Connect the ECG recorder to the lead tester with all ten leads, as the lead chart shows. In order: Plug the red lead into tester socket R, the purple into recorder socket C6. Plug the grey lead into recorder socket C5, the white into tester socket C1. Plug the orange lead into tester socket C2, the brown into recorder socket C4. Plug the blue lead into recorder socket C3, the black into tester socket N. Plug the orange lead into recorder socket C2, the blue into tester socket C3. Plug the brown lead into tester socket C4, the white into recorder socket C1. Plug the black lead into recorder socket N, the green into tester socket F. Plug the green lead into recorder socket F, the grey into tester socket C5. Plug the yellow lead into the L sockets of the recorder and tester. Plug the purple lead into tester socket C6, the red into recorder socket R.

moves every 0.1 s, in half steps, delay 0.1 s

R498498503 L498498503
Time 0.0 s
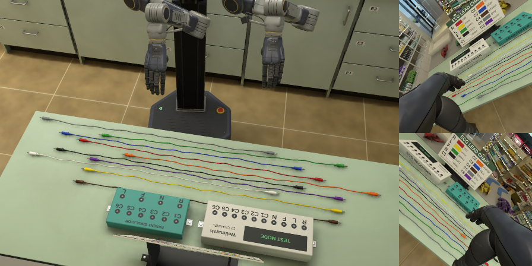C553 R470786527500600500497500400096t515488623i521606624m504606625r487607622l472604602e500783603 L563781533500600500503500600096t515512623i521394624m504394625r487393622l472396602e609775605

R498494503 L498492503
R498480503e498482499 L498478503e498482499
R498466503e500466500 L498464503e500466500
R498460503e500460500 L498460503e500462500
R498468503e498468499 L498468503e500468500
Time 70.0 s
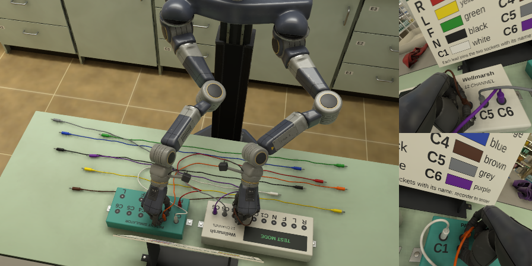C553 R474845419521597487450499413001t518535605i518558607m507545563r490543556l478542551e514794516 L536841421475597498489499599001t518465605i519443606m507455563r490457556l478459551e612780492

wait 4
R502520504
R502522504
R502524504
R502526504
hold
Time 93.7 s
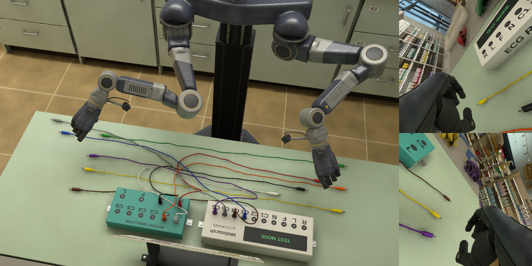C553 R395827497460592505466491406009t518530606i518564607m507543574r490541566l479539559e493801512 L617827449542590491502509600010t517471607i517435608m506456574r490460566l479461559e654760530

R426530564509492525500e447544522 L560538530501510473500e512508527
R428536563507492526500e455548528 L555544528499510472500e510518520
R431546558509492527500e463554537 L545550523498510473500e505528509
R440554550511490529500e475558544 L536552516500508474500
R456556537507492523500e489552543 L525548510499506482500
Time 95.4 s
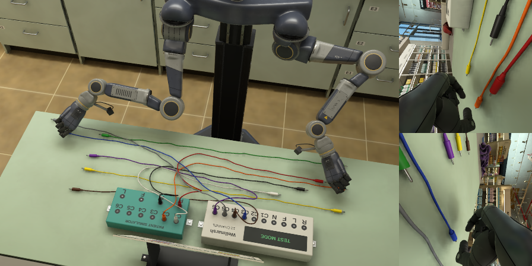C553 R366850519430570509481494402009t518530606i518564607m507543574r490541566l479539559e478824528 L638849457569570484517506598010t517471607i517435608m506456574r490460566l479461559e657772537

L500498503
hold
Rt500503501i500497501 L500500503t500497500i500503500
R500514503500498500500t500504499i500496499l500500499 L499514502t501496498i501504498
R500528503500496500500t500502500i500498500l501500500 L498528503t500498500i500503500
R499530504t501504498i501496498m500500499r500500499l500500499 L498530503t500496498i501505498r500500499
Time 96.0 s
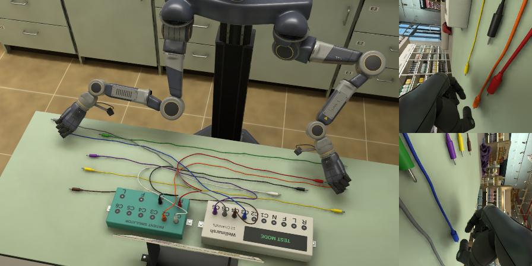C553 R366852519430571509482494402005t518532606i518561607m507543574r490541566l479539559e478824528 L638852457569571484516506598006t518468606i518438607m507456574r490460566l479461559e657773537

R498524503t500500501i500500501m499500500r500500501l500500501 L499524502t501491496i502509496m500500497r500500497l501499498
R499518502t500502499i500496499m500500499r500500499l500500499e500500500 L499518502t500501500i500501500m500500501r500500501l501500500
R500514503t499498501i499502501m500500501r500500501l500500501 L500514503i499496502l500500501
R500508500 Lt500504503i499495503r500500502
R502504501 L502502501t500501501
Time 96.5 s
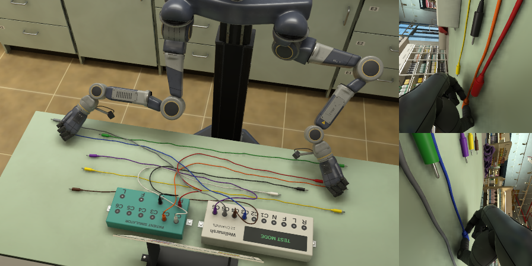C553 R366857519429570508482494402003t517534605i518560607m507543574r490540566l478539559e479826530 L638857457569570484517506598004t517467605i518440607m507456574r490460566l479461559e656778536

Rt501498502
Rt501498502 Lt501502502i499500500
Rt501497502
Rt501498502 Lt501501502i500501500
Rt501503501i500495500 Lt501496501i501505500
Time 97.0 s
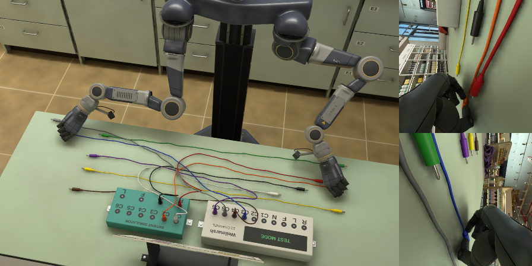C553 R366857519429570508482494402004t516533606i518562608m506543574r490540566l478539560e479826530 L638857457569570484517506598004t517467606i518438608m507456575r490460566l479461560e656778536

Li501505500
Rt501503501i501495500 Li501505500
Rt501502499i500497498r500500499 Lt501499499i501504498m500500499
Rt502509495i502490494m500500497r500500497l501500498 Lt502491494i502511493m500500497r500500497l500500498
Rt503516490i504484489 Lt502484489i503517488l501500497
R499498502t503518489i504483488m500500497r500500497l501500497 L498496503t503482489i504517488m500500497r500500497
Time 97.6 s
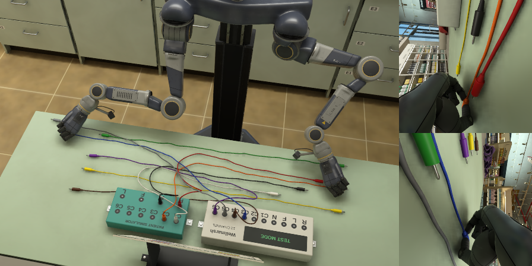C553 R366857519429570508482494402000t517535606i518558608m507543574r490541565l479539559e479826530 L639857457569570484517506598001t517465606i519442608m507456573r490460565l478461559e656778536

R499488502i504482488m500500497r500500497 L498486503t503481489i504519488m500500497r500500497l501499497
R504472501t503517490i504483490m500500497r500500497l501500497 L496470502t502483491i503517490m500500497r500500497e501474496
R510456500t502512493i502487493m500500497r500500497 L492456504t501488493i502513493m500500497r500500497l500500498
R514448498t502508495i502491495m500500497r500500497l500500498 L486446504t501491495i502509495m500500497r500500497l500500498
R516442500m500500497l500500498e505482478 L483442505m500500497l500500498
